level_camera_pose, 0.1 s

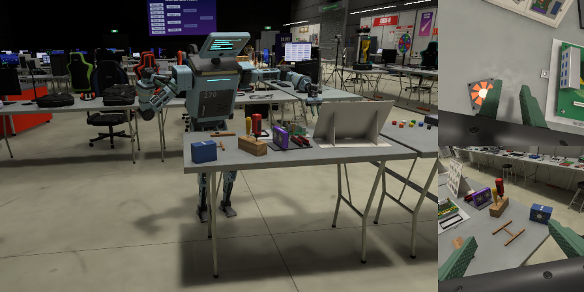R -316 255 2064, 74 36 -56, -54 -18 -82, 110. L 675 501 2263, 7 82 -57, -99 0 -12, 28. Base. Camera 611, -1 30 95, 100 2 0
R421564766574536444446482418110 L669625816507582443401500488028 B500500500

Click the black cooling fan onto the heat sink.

L672627817517580442404500472028
